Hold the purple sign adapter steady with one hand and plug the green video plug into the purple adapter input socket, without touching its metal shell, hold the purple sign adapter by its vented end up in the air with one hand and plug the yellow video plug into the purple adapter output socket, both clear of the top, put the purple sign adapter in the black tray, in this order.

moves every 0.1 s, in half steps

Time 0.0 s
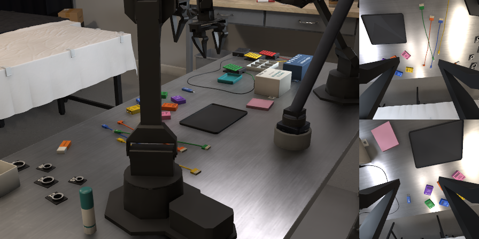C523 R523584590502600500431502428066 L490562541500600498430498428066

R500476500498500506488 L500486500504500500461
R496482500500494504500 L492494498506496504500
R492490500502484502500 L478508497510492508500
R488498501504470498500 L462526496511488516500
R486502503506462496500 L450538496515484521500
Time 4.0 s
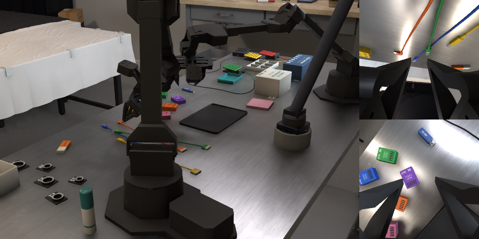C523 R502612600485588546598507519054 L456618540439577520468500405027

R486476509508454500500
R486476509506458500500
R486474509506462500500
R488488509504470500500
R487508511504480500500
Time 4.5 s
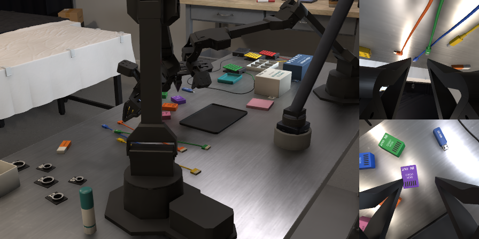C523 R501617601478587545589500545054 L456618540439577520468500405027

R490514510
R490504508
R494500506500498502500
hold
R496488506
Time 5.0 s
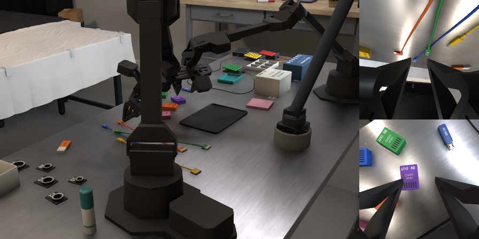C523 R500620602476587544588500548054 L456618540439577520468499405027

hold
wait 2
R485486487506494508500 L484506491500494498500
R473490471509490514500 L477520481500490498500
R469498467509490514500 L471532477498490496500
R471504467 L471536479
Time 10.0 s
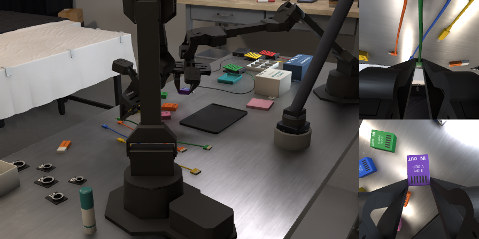C523 R500618597482593531598513516034 L454616536443579521459495409010

R506430494467544513500 L526452499500524498500
R508434494468544511500 L526454499500524498500
R508434494470544511500 L528454499500524498500
R510436494470544509500 L528456501500524496500
R512438495472544509500 L530456501500524496500
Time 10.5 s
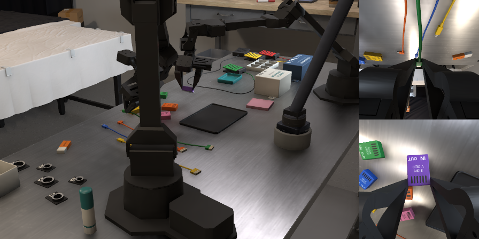C523 R504614596489598516597514480034 L459609535449581528444493418010

R514442495472544507500 L530456503502522496500
R516446495472546507500 L532452509504522498500
R514446495472546505500 L534452511504522498500
R514448497472546505500 L535452514502524498500
R514450497472546503500 L537452514502524496500
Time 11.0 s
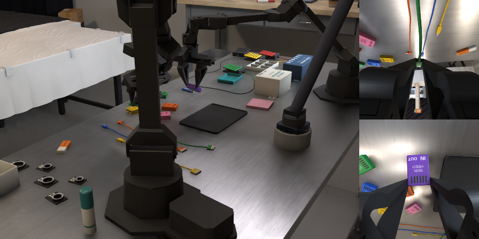C523 R507612594493600501586507449034 L464604535455583533432492427010

R516452497474546503500 L537452516504524496500
R516454495474546503500 L539456518504522496500
R516456495474546503500 L539458520504522496500
R516458493474548501500 L541460520504524496500
R516458495476548499500 L541462522504524496500
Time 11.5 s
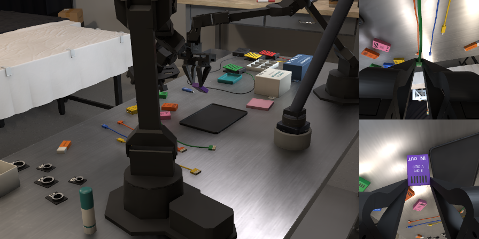C523 R512611593496599487566493425034 L471600536462585537421491439010

R516458495476548499500 L541466524504524496500
R516460495476546499500 L541472526502524498500
R516460493476546499500 L543474526502524498500
R514462493476546497500 L545476526500524496500
R514462495476546497500 L545478526500524496500
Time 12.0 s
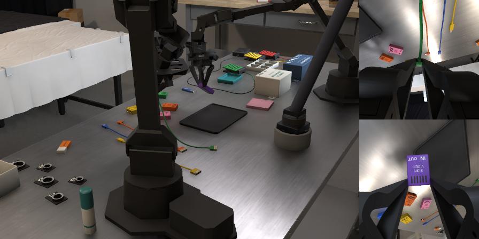C523 R516612591497597474538477410034 L478598538469586540413491452010

R514462495478548495500 L545480526500524496500
R514462497478548495500 L545480526500524496500
R512462495478546493500 L545480526502524496500
R512464493478546493500 L545480526502524496500
R512466495478546493500 L545480524502524496500
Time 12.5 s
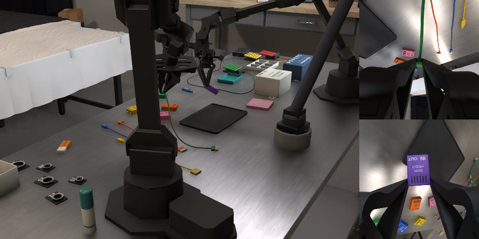C523 R520612590496593464509464407034 L484598541477588541407491465010

R512466495478546493500 L545480524500524496500
R512466495478546493500 L545480526500522496500
R512466495478548491500 L545480526500522496500
R514466493478548491500 L545480524500524496500
R514466495478546489500 L545480524500524496500
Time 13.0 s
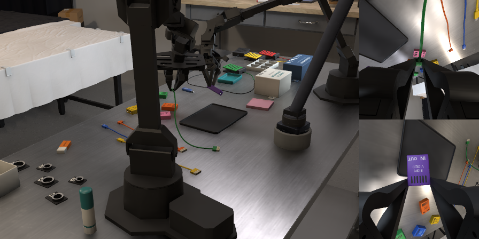C523 R524612588492588453472453416034 L493597544485590541402492482010

R512466495478546489500 L545480524500524496500
R512468497478546489500 L545478524500522496500
R512468499478546489500 L547478524500524496500
R512468499479546487500 L547478524500524496500
R512468499479546487500 L545478524500524496500
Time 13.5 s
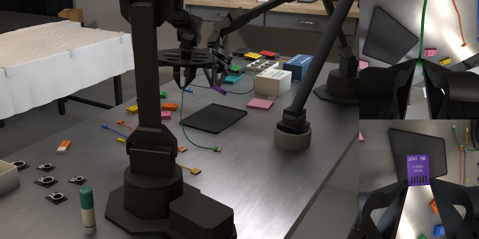C523 R528613587488582445443449436034 L500596547493592540400493498010

R512470499479546487500 L545480524502524496500
R512472497479544487500 L545480522502522496500
R510472496477544487500 L545480522500522496500
R510472496477544485500 L545480520500524496500
R510472496477546485500 L545480522500524496500
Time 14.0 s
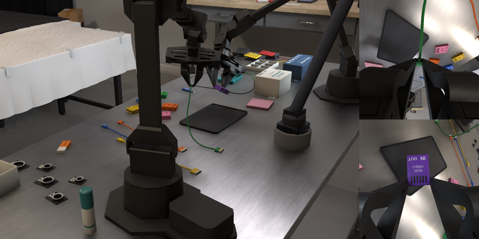C523 R531613586482576438421452463034 L507595549500593537401495513010

R510472496479546483500 L545480522500524496500
R512472497479544483500 L545482524500524496500
R512472497479544483500 L543482526500524496500
R512472497477544485500 L543484526500524494500
R510472496477544483500 L543484526500522494500
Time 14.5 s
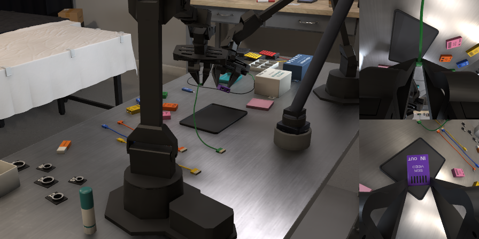C523 R535613585475571434407463495034 L514595552507594534404497529010

R510474492477542483500 L543486526500522494500
R513474489477540483500 L543488526502522496500
R513476485477540483500 L541490526502522496500
R513476485477540483500 L539490526502522496500
R511476482475540481500 L535490526500520496500
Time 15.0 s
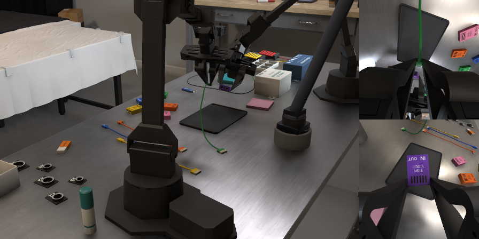C523 R538613583467566432406479526034 L521597556514595530409500542010

R511474482475540481500 L529490527500518496500
R507472482477538483500 L523492527502516496500
R503470484479534485500 L521492527502514496500
R497466480482528489500 L521492527502512496500
R487460477486520495500 L523492527504508496500
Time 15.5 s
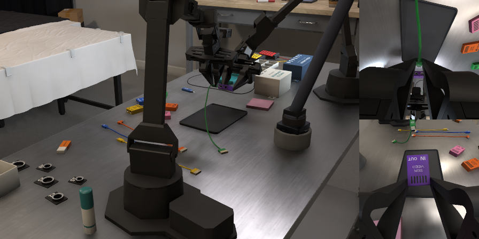C523 R540613581460562432413499550034 L525599559518595525415502552010

R483460477 L525494525506506496500
R485464481494506504500 L523496525
R486470489 L523492523506504498500
R488476497498502506500
R488478499
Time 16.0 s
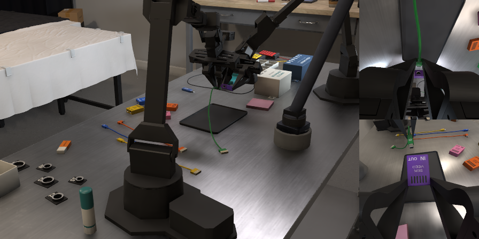C523 R539612578459561432416503554034 L527602562519595525416503554010

R490480502
hold
hold
hold
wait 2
L497480524498504494500
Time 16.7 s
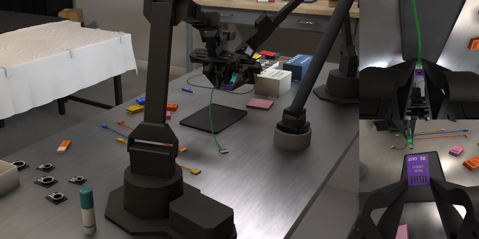C523 R539612578459561432416503554034 L527601563519595524416503554010

L488480538492508492500
L480480547490508490500
L476478549492504492500
L484478541496502494500
L497478530
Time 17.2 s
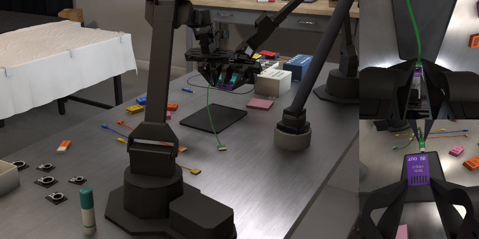C523 R539612578459561432416503554034 L525602569523596515419511557010

L503478522
L501478516
hold
hold
hold
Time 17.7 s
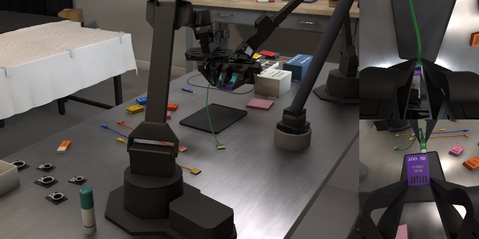C523 R539612578459561432416503554034 L525601570524596515419511558010

hold
hold
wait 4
L508480510
L516480511
L519478513
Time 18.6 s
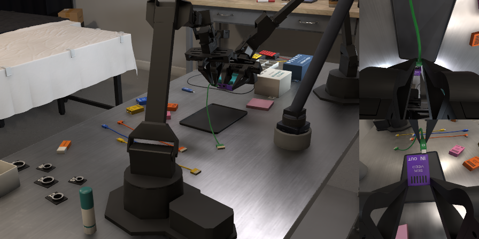C523 R539612578459561432416503554034 L525602570524596515419511557010

hold
L518478511
hold
hold
hold
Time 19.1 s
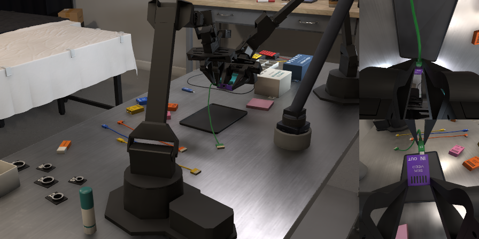C523 R539612578459561432416503554034 L527602571524596515419511557010

hold
hold
hold
L510480506
L510482506
hold
hold
hold
hold
hold
L510486506
L508488506
hold
hold
L508488504
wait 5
L502484510
L497480514
hold
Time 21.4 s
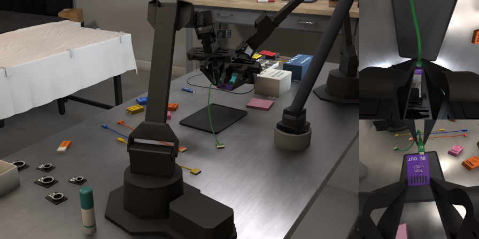C523 R539612579458561432416503555034 L527602571524596515419511557010

L495478514
R492480496
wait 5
L495480514
L493480516
hold
hold
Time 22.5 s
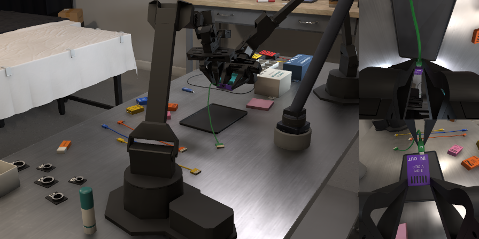C523 R539612579458561433416503555034 L526602572524596514419511558010

hold
L495480514
hold
hold
hold
hold
L493484514
L491486514
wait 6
R495472478498496506500 L505482512508502496500
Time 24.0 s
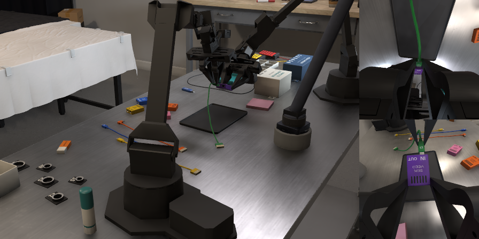C523 R539612579458561433417503555034 L526602572524596515419511558010

R495464466498494508500 L518478511508506494500
R496458452496492510500 L528480511510506494500
R495452440495488512500 L536480512510506492500
R495444432493486514500 L544480512510506492500
R495438422491484516500 L550482512
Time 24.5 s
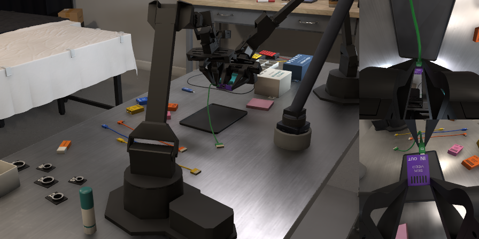C523 R539612579458561433417504555034 L526602572525596514421512560010

R495436422 L550482512
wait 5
R496450450493488514500 L538478510
R495462470496494510500 L528474509510504494500
R494474492498498508500 L516472509508502496500
R494486510500502504500 L504470508508500496500
R493488514 L500468508
hold
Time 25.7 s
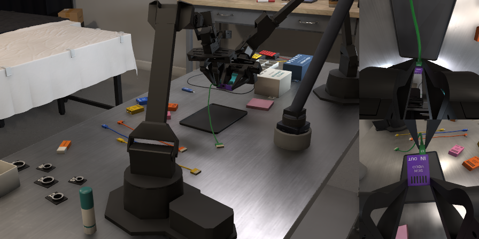C523 R539611578458561432416503555034 L527602572525596514421512560010

R494486508 L502470506
R492482500500500506500 L506470506
L508470504
hold
hold
L508470506508500496510
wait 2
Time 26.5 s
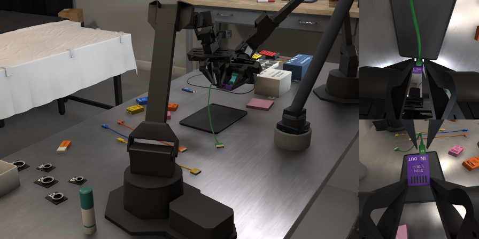C523 R539611578458561432416503555034 L527602572526595515421512560019

hold
L500452502508500498507
L488420499510498496500
L468398491510490496500
L445390482512474499500
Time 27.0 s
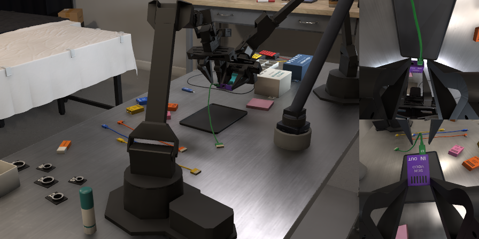C523 R539611578458561432416503555034 L527599571526596514421513560027

L425406469512458501500
L414438452510450502500
L412462446508448502500
L412478448508448504500
L410488448508448504500
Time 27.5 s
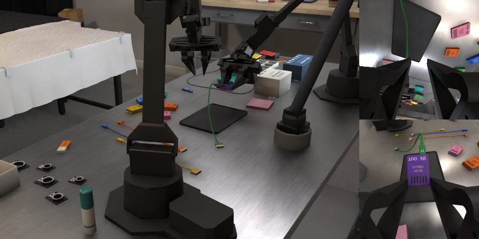C523 R539611578458561432416503555034 L512591563518596523406510532027

L410492448510448504500
L410494446510448504500
L408496446510448504500
L410496448510448504500
L410498448510448504500
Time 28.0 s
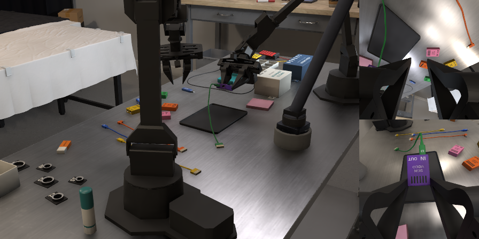C523 R539611578458561432416503555034 L497594553506596528400507501027

L412498448508448504500
L410500446508448504500
L410504446508448506500
L412508444508448506500
L414516446508450506500
